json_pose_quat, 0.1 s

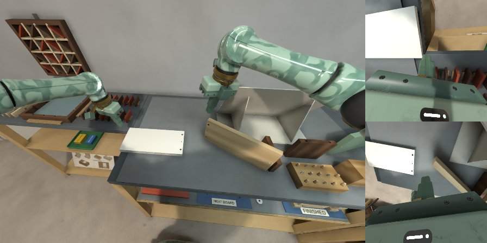R 538 -62 217, 1 16 -99, 37 -92 -15, 0. L 564 335 76, 1 -18 -98, 33 93 -16, 0. Base. Head 5 46. Camera 166 7 527, 70 6 -72, 8 -100 0
{"right": {"position": [0.538, -0.062, 0.217], "rotation": [0.079, -0.979, -0.187, -0.021], "gripper": 0.000}, "left": {"position": [0.564, 0.335, 0.076], "rotation": [0.020, 0.165, 0.982, -0.087], "gripper": 0.000}, "base": [0.000, 0.000, 0.000], "head": [0.081, 0.798]}

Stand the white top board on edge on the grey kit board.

{"right": {"position": [0.558, -0.022, 0.206], "rotation": [0.079, -0.955, -0.285, -0.030]}}
